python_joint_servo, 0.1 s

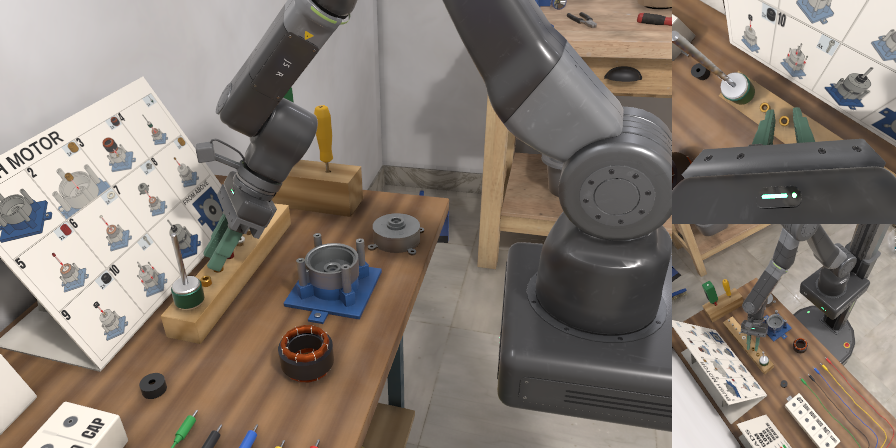R joints 7 46 92 62 27 85, 599 -6 66, 49 35 -80, 58 -82 0, 26. Torso joints 488. Camera 178 674 579, 27 -81 -52, -96 -27 -7
arm.servo_j([0.122, 0.795, 1.607, 1.087, 0.472, 1.477])
arm.gripper.move(0.026)
torso.move(0.488)

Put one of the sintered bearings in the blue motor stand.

arm.servo_j([0.126, 0.806, 1.607, 1.105, 0.470, 1.452])
